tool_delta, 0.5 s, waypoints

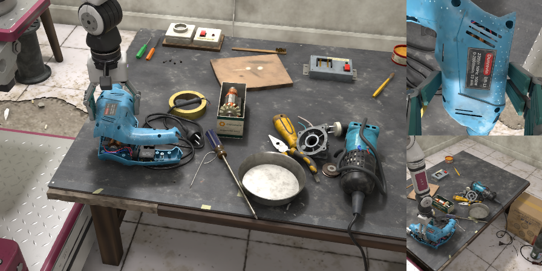R -206 697 900, 0 100 0, -100 0 -9, 90. Camera 800, 0 65 76, 100 -1 0

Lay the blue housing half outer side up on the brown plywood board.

R471464478500500497490
